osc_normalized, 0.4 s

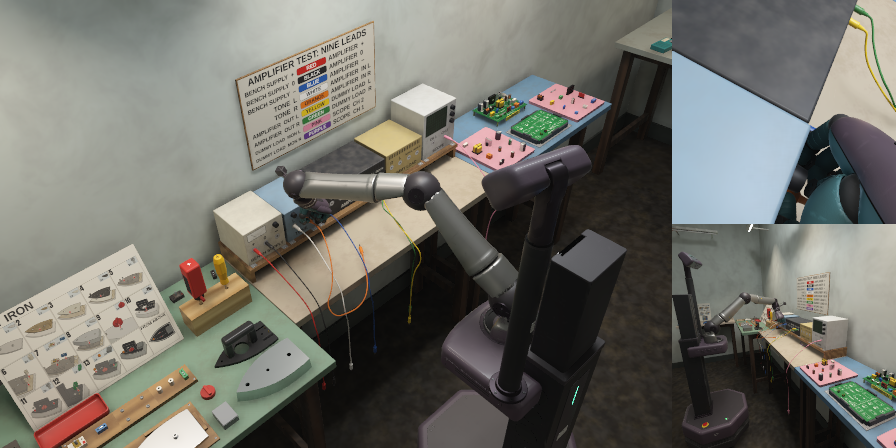R 702 146 907, 23 21 -95, 2 -98 -21, 0, tips 14 37 106, 18 56 109, 7 45 63, -10 43 56, -22 41 51. Base. Camera -475 949 2113, 60 -46 -65, -65 -76 -6

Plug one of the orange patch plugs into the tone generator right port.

[0.001, -0.015, -0.005, 0.000, 0.000, 0.000, 1.00, 0.000, 0.000, 0.000, 0.000, 0.000, 0.000, 0.000, 0.000, 0.000, 0.000, 0.000, 0.000, 0.000, 0.000, 0.000, 0.000, 0.000, 0.000]
